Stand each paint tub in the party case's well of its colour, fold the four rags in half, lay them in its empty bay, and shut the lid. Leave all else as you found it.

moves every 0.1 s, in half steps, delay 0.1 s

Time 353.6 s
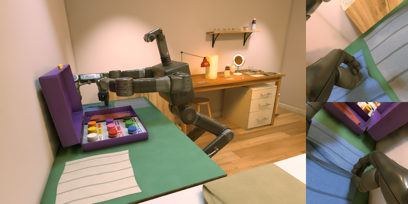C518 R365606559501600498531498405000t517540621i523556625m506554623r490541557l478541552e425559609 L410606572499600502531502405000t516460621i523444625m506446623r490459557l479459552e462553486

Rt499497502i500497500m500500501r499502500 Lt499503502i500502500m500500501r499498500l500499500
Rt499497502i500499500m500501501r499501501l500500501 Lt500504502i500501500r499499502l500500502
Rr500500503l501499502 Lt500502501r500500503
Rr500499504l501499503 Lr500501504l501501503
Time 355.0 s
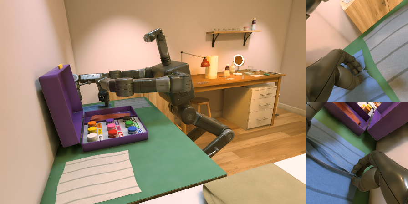C518 R365606559501600498531498405003t516536624i523554625m506554625r490540564l479539558e424559609 L410607572499600502531502405005t515465624i523445625m506446625r490460565l479461558e462553485

Rt502520492i498489496m499490495r500500497l501500497 Lt502480492i498511496m499509495l501499497
Rr500500497l501500497 Lm499509496r500500497
Rr500500497l501501498 Lr500500497l501499498
Rt502519492m500492496r500500497l500500498 Lt502482493l500500498
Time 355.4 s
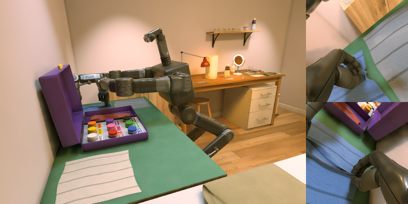C518 R365606559501600498531498405000t516537623i524553625m505551624r490541561l479539555e424559609 L410607572499600502531502405000t515462623i523446625m506448624r490460561l479460555e462553485

Rt501520492l500500498 Li498510496r500499497l500500498
Rr500501497l500500498 Lt502481492m499509495l500500498
Ri497489496l500501498 Lr500499498l500499498
Lr500499498
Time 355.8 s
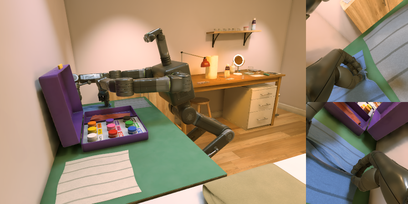C518 R365606559501600498531498405000t516537623i524553625m506551624r490541558l479540553e424559609 L410607572499600502531502405000t515462623i523446625m505448624r490459558l479460553e462553485

Rr499501498l500501499
R504496501i497488495m499492496l500501499 L501494498r499499499l500499499
R504488501r499501499 L503486500r499499499
R503480503 L503478500
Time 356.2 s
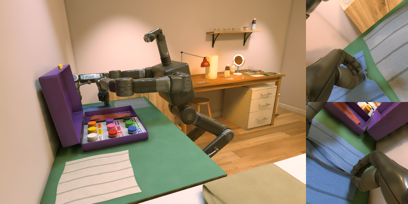C518 R365606559501600498531498405000t516537623i524552625m505551624r490542556l478541551e424559609 L410606572500600501531501405000t515462623i523447625m505448624r490458556l478458551e462553485

R504474501t502521492 L503474500r500499499
R506474499 L504474498
R506474499 L504476498
R506476499m501491496 L503476500
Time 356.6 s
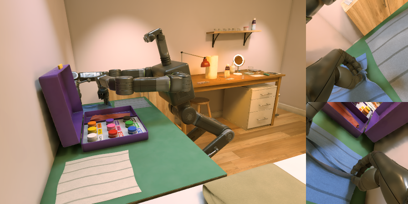C518 R364601559501600498531498405000t516537624i525552625m505551624r489542556l478541551e424556609 L410601572499600501531502405000t515462623i523447625m505448624r490457556l478458551e462550485

R506476499 L503476500
R504476498 L503476500
R504476498t501522491i496488495 L503476500
R506482499i496487495 L503482500
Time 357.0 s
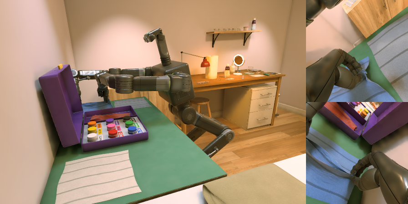C518 R364597559501600498531498405000t517537624i525553625m508550624r489542556l478541551e425554608 L410597572499600501531502405000t515462623i523447625m505448624r490457556l478458551e462548485

L503490500
hold
R506496499m497491495
R506496499t501523491
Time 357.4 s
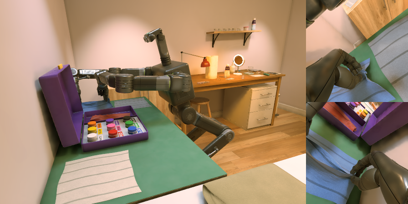C518 R364596559501600498531498405000t517537624i525552626m507550624r489542556l478541551e425554608 L410596572499600501531502405000t515462623i523447625m505448624r490457556l478458551e462548486

L504496498
hold
hold
hold
R508488499 L506488499
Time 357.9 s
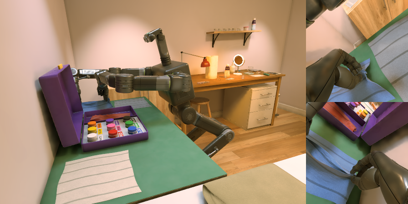C518 R364595559501600498531498405000t516537624i525552626m504550624r489542556l478541551e425553608 L410595572499600501531502405000t515462623i523447625m505448624r490457556l478458551e462548485

R510476498 L507476498
R511462499502502501500 L508462499498500499500e503476503
R514454499 L511454499e502472504
R517448498502500501500e501474511 L514448499e504470501
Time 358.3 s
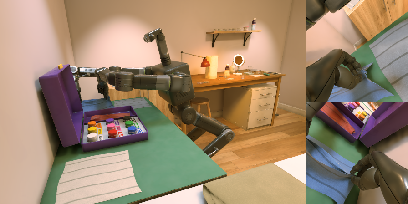C518 R366589559500600499530499405000t516537624i525552626m504550624r489542556l478541551e424551611 L411589572500600501531501405000t515462623i523447625m505448624r490457556l478458551e462543486

R518450497502500501500 L517450498
R522448492 L521450494
R526452490502500501500 L525450489498500499500
R533452488 L530450486
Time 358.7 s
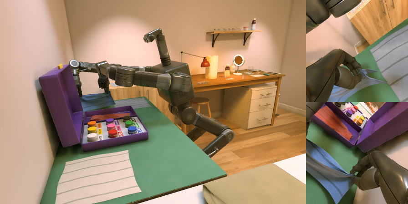C518 R369579558500600500530500405000t516537624i525552626m504550624r489542556l478541551e425546615 L415579571500600500531500405000t515462623i523447625m505448624r490457556l478458551e464538484

R540454483 L537454484
R542458480 L542460480
R546462476 L545464477e522472467
R548472473 L547472474e522480464
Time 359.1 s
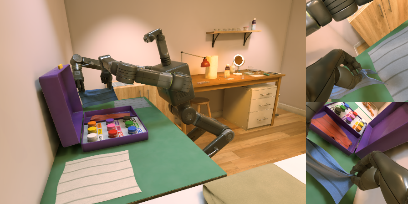C518 R377571554499600500530500405000t516537624i525552626m504550624r489542556l478541551e425543621 L422571567500600500531500405000t515462623i523447625m505448624r490457556l478458551e468532478

R553480471 L551478472e522484464
R552490468 L553488471
R552494468 L553492471
R552498468e501498508 L551498469
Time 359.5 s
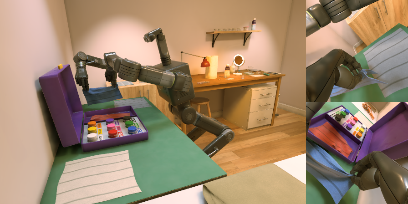C518 R388568548499600500530501405000t516537624i525552626m504549624r489542556l478541551e426543624 L433568562500600500531500405000t515462623i523447625m505448624r490457556l478458551e473530470

R548498470 L548498470
R539496475 L540498476
R528498482 L528498484
R516498490 L515498491
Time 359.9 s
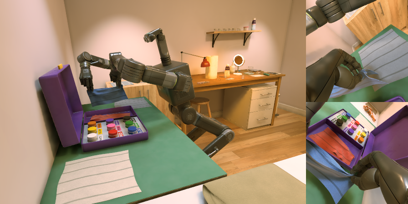C518 R395568543499600500530500405000t516538624i525552626m504549624r489542556l478541551e426542625 L440568557500600500531500405000t515462623i523447625m505448624r490457556l478458551e477530463

hold
hold
hold
hold
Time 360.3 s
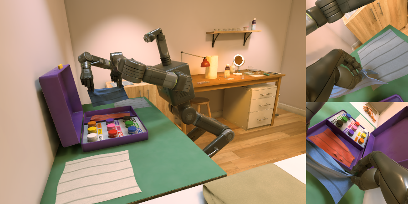C518 R396568542500600500530500405000t516538624i525552626m504549624r489542556l478541551e426543626 L441568557500600500531500405000t515462623i523447625m505448624r490457556l478458551e477530463

hold
R500498500
hold
hold
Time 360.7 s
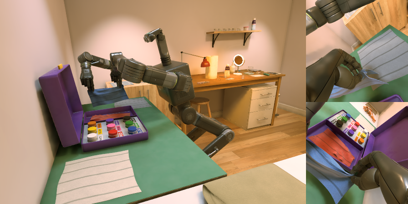C518 R396568542500600500530500405000t516538624i525552626m504549624r489542556l478541551e426543625 L441568557501600500531500405000t515462623i523447625m505448624r490457556l478458551e477530463

hold
hold
hold
hold
hold
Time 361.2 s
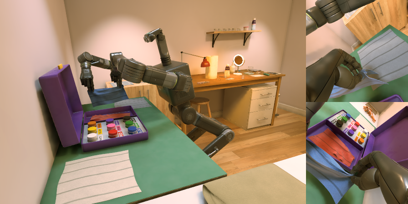C518 R396568542500600500530500405000t516538624i525552626m504549624r489542556l478541551e426543625 L441568557501600500530500405000t515462623i523447625m505448624r490457556l478458551e477530463

R501498498 L504500498
R502504494499500504500 L505506494499500504500
R503514487498500506500 L505514488498500509500
R504522480497500510500 L504522480497500513500
R504528473495498512500 L506528474497500513500e516506477
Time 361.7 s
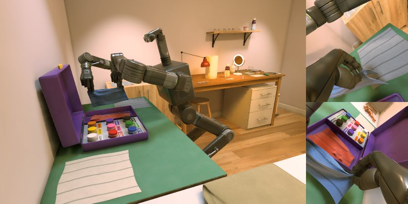C518 R396571541497600499530500405000t516538624i525552626m504549624r489542556l478541551e426544626 L441570555497600499530500405000t515462623i523447625m505448624r490457556l478458551e479530460

R505526465 L508530468498498509500e521506471
R508524462499500504500 L509526464
R509522461e498504475 L509522461499500502500
R511522462 L512520460
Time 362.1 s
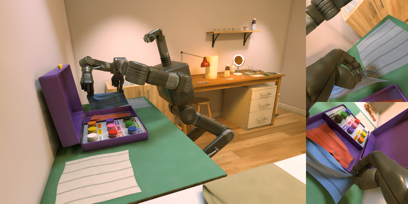C518 R396576534492600497531500405000t516537624i525552626m504549624r489542556l478541551e425546623 L442576549491600498531501405000t515462623i523447625m505448624r490457556l478458551e482532455

R512520460 L513520462
R512520460 L515520460
R512520460 L515520460
R513522462 L513522462
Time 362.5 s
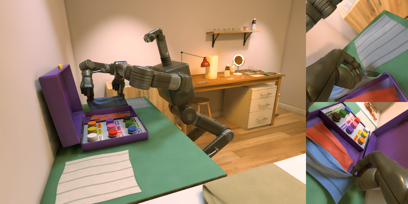C518 R399581525492600498531500405000t516537624i525552626m504549624r489542556l478541551e425548616 L444581540491600497531500405000t515462623i523447625m505448624r490457556l478458551e489537447

R512524463 L512524463
R511524465 L512526466
R511526468e500508472 L512528466
R512528466 L512528466
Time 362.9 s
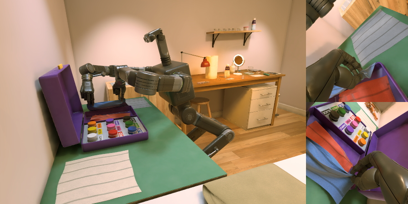C518 R401586517492600498531500405000t516537624i525552626m504549624r489542556l478541551e425550610 L446587532491600497531500405000t515462623i523447625m505448624r490457556l478458551e495542442

R512528466 L513528469
R511530468 L511528470
R511528470 L512530473e525514482
R513528469 L512530473
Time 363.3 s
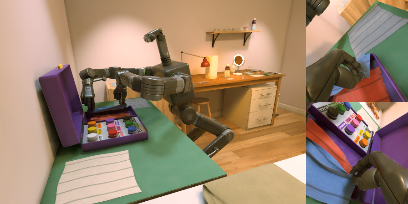C518 R403593510492600498531500405000t516537624i525552626m504549624r489542556l478541551e425553604 L448593525491600497531500405000t515462623i523447625m505448624r490457556l478458551e500546437

R511528468 L511526470
R512524466 L514524467
R515520463 L515520463
R513516462e509504461 L515516463
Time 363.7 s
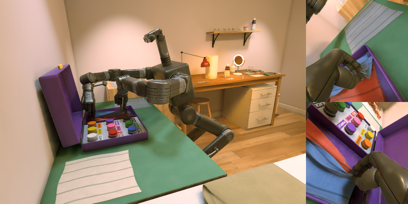C518 R406599503492600498531500405000t516537624i525552626m504549624r489542556l478541551e426556598 L451599519491600497531500405000t515462623i523447625m505448624r490457556l478458551e507549433

R511512468 L513512469
R509506476 L509508476
R506504489 L506504489
L503500497
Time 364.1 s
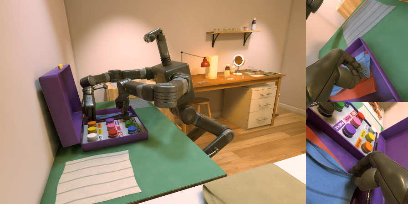C518 R408601496492600498531500405000t516537624i525552626m504549624r489542556l478541551e427556593 L453601512491600498531500405000t515462623i523447625m505448624r490457556l478458551e512551431

hold
hold
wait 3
L503498500
L505498494
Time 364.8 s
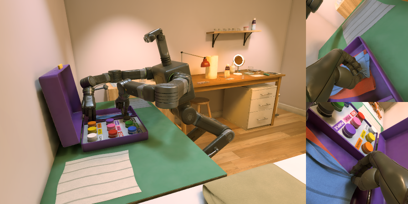C518 R408601496492600498531500405000t516537624i525552626m504549624r489542556l478541551e427556593 L453602512491600497531500405000t515462623i523447625m505448624r490457556l478458551e513551431

L505498491
L503496490
L503498490
L505498491
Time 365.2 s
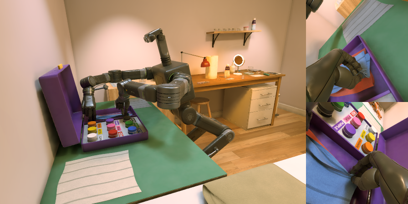C518 R408601496492600498531500405000t516537624i525552626m504549624r489542556l478541551e427556593 L453602509491600497531500405000t515462623i523447625m505448624r490457556l478458551e515552430

hold
hold
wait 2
R500498500t501520492i496490496m501493496l500500501 L503498500t502484494i498508497m501507496r500500501l500500501
R501498498t500507497i498500499m502503499r500500502l500500503 Lt501495498i500499499m501498499r500501504
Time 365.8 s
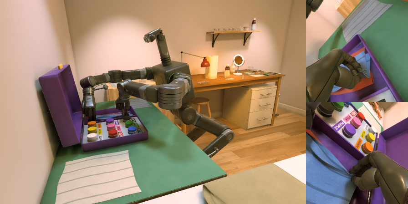C518 R408601496492600498531500405000t516537624i525552626m504549624r489542556l478541551e427556593 L454602508491600497531500405000t515462623i523447625m505448624r490457556l478458551e516552430

R503498497t499493500i500511500m502515501r500498505l501498507 L503496497t500508501i500488501m501488501r500502508l501501504
R503498497t499488500i499517500m502518501r501498509l501499505 L503496497t500513501i500485500m500485501r500502505l501502505
R503496497t499485501i499516499m501517501 L503496497t500516502i500486501m500485502
R504496498t500490501i499509500m500508501l500500502 Lt500509501i500493500m500493500r500500502
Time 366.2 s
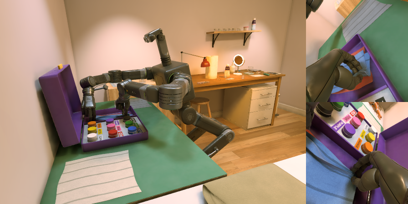C518 R408601495492600498531500405019t515531624i525564626m506564625r490540563l478540557e427556591 L454601507491600497531500405019t515470624i523435625m506436625r490459562l479460555e517552430

R504496498t500494501i499502500m500502501r500500502 L501498498t500503500i500498500m500498500r500500502l500500502
Rt500497500i500499500m500499500 L501498498
R501496498l500500501 L503498497t500499500i500501500r500500502l500500502
R501496498 L503496497r500500502
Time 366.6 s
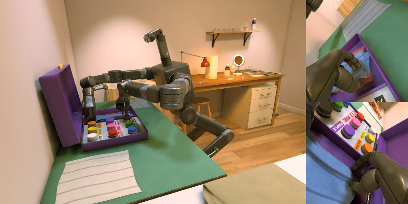C518 R408601495492600498531500405031t515523624i524569625m506569626r490540566l478540558e428556591 L454601507491600497531500405029t515475624i523431625m506431625r490459564l478460558e518552429

R504496498t500501500
R504498498t500502500l501499501 L501496498l500501501
hold
R502498501t500502500 L502498501
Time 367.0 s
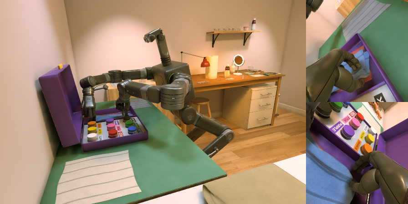C518 R408601494492600498531500405030t515524624i524568625m506568625r490540566l479539559e428556590 L454601506491600497531500405028t515475624i523432625m506431625r490460566l478460559e518552429

Ll501500500
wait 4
R502498504 L501498506
hold
hold
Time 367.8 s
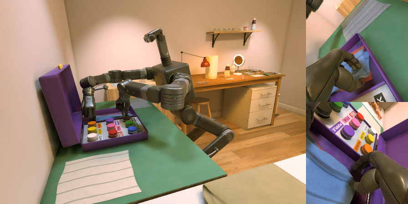C518 R408601494492600498531500405028t515525624i524568625m506568625r490540566l479539560e428556590 L454601506491600497531500405028t515475624i523432625m506431625r490460566l479461559e518552429

hold
R502488504 L500490503
R502480504 L500480503501500498500
R502468507 L502470504
R502466507500500497500 L502466504501500496500e495482503
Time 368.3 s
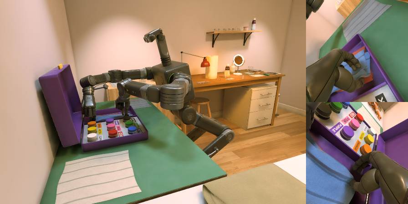C518 R409599494492600498531500405028t515525624i524568625m506568625r490540566l479539560e428555591 L454599506492600498531501405028t515475624i523432625m506431625r490460566l479461559e518551429

R502462507 L501462506
R501462506 L499462504500500497500
R502468504 L499468504500500497500
R502476504501500498500 L499474504
